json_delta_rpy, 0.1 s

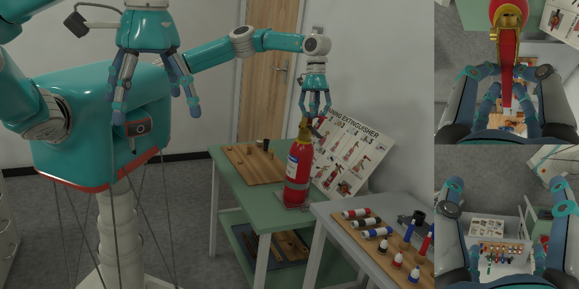R 421 -370 538, 0 0 -100, 0 100 0, 126, tips 0 -73 123, 72 0 123, 0 72 123, -72 0 123. L 601 275 351, 15 -21 -97, 10 97 -20, 25, tips 0 19 123, 19 0 124, 0 -19 124, -20 0 123. Base. Camera 682 -753 683, -34 84 -42, 92 39 4

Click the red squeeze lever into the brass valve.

{"left": {"position": {"x": -2.2, "y": 0.1, "z": 4.0}, "grip": 0.26, "thumb": {"thumb_x": 0.0, "thumb_y": 1.4, "thumb_z": -0.2}, "index": {"index_x": 1.6, "index_y": 0.0, "index_z": -0.1}, "middle": {"middle_x": 0.0, "middle_y": -1.6, "middle_z": -0.1}, "ring": {"ring_x": -1.6, "ring_y": 0.0, "ring_z": -0.1}}}
